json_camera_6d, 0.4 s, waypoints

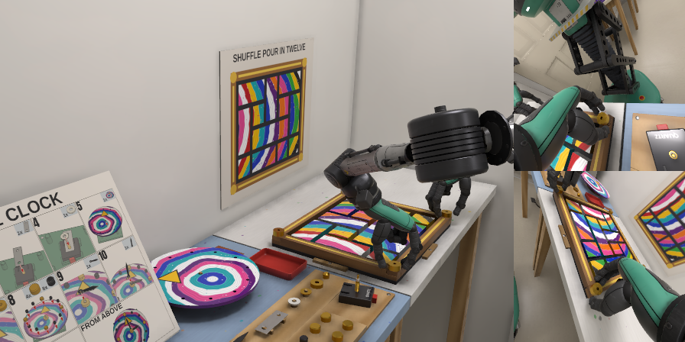R 474 99 1401, -4 94 33, -99 0 -13, 32, tips 15 23 125, 23 72 126, 7 69 125, -10 40 63, -22 40 56. L 276 183 1135, 1 95 31, -100 2 -2, 31, tips 14 -24 125, 24 -69 125, 7 -70 125, -10 -41 63, -22 -40 56. Base. Camera 574, 1 -95 -32
{"right": {"position": [0.474, 0.099, 1.401], "rotation": [0.126, 0.328, -0.936, -0.991, 0.003, -0.133], "gripper": 0.032, "thumb": [0.015, 0.023, 0.125], "index": [0.023, 0.072, 0.126], "middle": [0.007, 0.069, 0.125], "ring": [-0.010, 0.040, 0.063], "little": [-0.022, 0.040, 0.056]}, "left": {"position": [0.276, 0.183, 1.135], "rotation": [0.023, 0.309, -0.951, -1.000, 0.019, -0.018], "gripper": 0.031, "thumb": [0.014, -0.024, 0.125], "index": [0.024, -0.069, 0.125], "middle": [0.007, -0.070, 0.125], "ring": [-0.010, -0.041, 0.063], "little": [-0.022, -0.040, 0.056]}, "base": [0.000, 0.000, 0.000]}

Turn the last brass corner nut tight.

{"right": {"position": [0.473, 0.098, 1.401], "rotation": [0.582, 0.272, -0.766, -0.812, 0.147, -0.565], "gripper": 0.029, "thumb": [0.015, 0.024, 0.125], "index": [0.023, 0.069, 0.126], "middle": [0.007, 0.069, 0.125], "ring": [-0.010, 0.040, 0.065], "little": [-0.022, 0.040, 0.058]}, "left": {"position": [0.278, 0.183, 1.133], "rotation": [0.489, 0.278, -0.827, -0.872, 0.168, -0.459], "gripper": 0.031, "thumb": [0.015, -0.024, 0.125], "index": [0.024, -0.069, 0.125], "middle": [0.007, -0.070, 0.125], "ring": [-0.010, -0.041, 0.065], "little": [-0.021, -0.039, 0.059]}, "base": [0.000, 0.000, 0.000]}
